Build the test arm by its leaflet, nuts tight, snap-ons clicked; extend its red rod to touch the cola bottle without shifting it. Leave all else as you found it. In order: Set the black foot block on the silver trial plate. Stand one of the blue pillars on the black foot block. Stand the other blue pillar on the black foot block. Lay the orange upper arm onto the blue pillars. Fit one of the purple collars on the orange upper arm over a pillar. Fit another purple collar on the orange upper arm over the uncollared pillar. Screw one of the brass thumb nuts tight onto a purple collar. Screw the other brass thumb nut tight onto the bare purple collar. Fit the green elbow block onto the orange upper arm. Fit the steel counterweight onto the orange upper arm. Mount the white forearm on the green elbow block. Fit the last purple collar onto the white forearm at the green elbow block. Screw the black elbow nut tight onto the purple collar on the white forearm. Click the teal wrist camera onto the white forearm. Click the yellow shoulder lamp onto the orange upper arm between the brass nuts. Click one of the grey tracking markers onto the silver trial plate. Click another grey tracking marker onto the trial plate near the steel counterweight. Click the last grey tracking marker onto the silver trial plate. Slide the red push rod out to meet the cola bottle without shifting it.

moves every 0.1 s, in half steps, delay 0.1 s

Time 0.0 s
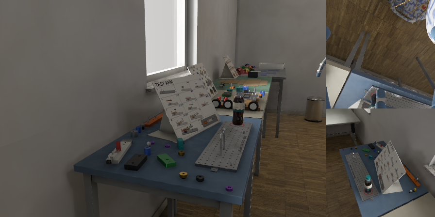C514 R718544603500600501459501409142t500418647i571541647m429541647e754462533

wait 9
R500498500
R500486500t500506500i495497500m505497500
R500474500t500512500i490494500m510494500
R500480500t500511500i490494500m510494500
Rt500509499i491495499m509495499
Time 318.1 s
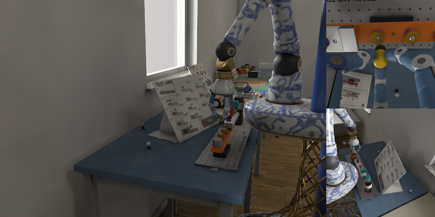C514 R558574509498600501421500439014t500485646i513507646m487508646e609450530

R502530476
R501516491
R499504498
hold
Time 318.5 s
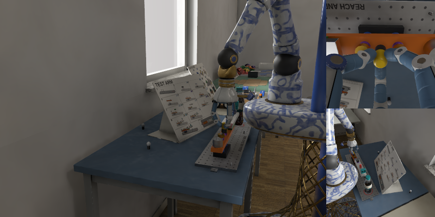C514 R559579504499600501422500437014t500485646i513507646m487508646e605453524

hold
R496500501499500498500
R492502503
R492502503499500498500
R496504501
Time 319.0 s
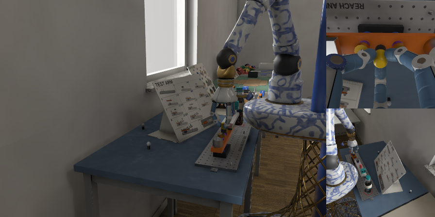C514 R557579504500600500422500437014t500485646i513507646m487507646e604453525

R500506500
R500506500
R500506500
R500506500
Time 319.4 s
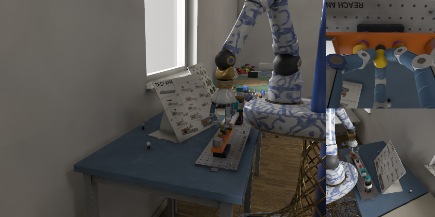C514 R557581504500600500422500437014t500485646i513507646m487507646e603454524

R500508500
R500508500
R500508500
R500510500
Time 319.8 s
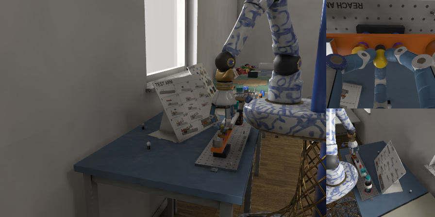C514 R557582504500600500422500437014t500485646i513507646m487507646e602455523

R500508500
R500506500
R500504500
R500500500
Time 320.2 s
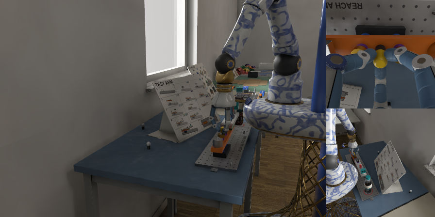C514 R557584504500600500422500438014t500485646i513507646m487507646e601456523

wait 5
Rt500512494i485491491m515491491
Rt500515492i482489488m519489488
R498502501i481489488m520489487
R498504501t500516492
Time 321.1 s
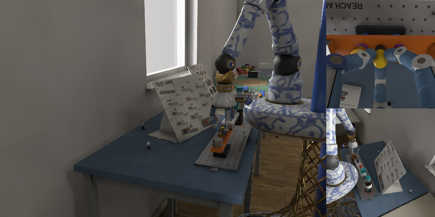C514 R557584504500600500422500437014t500485646i513507646m487507646e601455523

R500506500
R500508500
R500510500
R500512500
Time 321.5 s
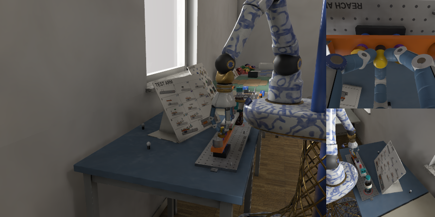C514 R557584504500600500422500438013t500485646i513506646m487507645e601456523

R500514500
R500514500
R498516501
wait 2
R500508500t500510495i486493493m513493493
R500500500t500502499i497498499m503498499
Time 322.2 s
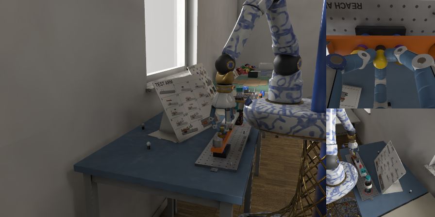C514 R557584504500600500422500438013t500485645i513506645m488507645e600456523

R498500501t500499500i501500500m499500500
R499498503t500499500i501500500m499500500
R499480509t500499500i501501500m499501500
R499464522500502500500t500498499i501501499m498501499
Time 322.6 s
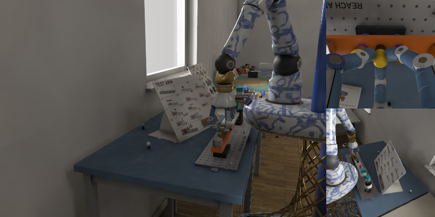C514 R557583505500600500422500437018t500483646i516507646m486508646e602455524

R498470556499506503500t500494500i504503499m495503500
R495486590499508504500i504503499m494503501
R493500612502510506500t500495501i497500497m495503501
R494504614502512506500i498500499m497502501
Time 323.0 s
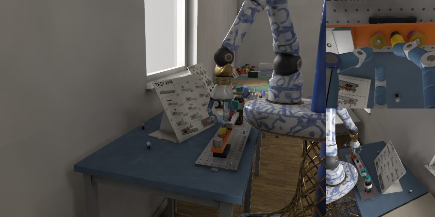C514 R557578516498600499420498440030t500478646i523512647m482510645e604451531

R493510612500510506500
R494518614500510506500
R494520614502512506500
R496518607503514508500
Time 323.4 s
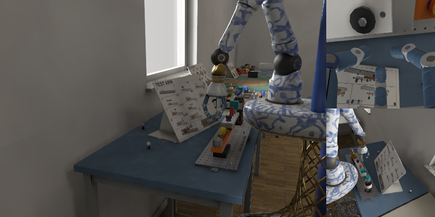C514 R554581544493600499415493448032t500476646i522512646m480512646e601450544

R498514589501512508500
R500508570500510506500
R500504551501508504500
R501504534501506504500
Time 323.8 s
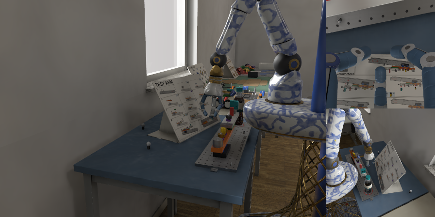C514 R554584562488599500411489455032t500476646i521512646m480512646e599450553

R499502517
hold
hold
hold
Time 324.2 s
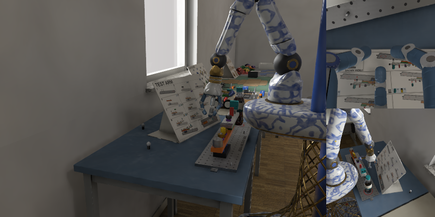C514 R554584566486599500411488457032t500476646i521512646m480512646e599450555

hold
B500506500
B500517500
B500527500
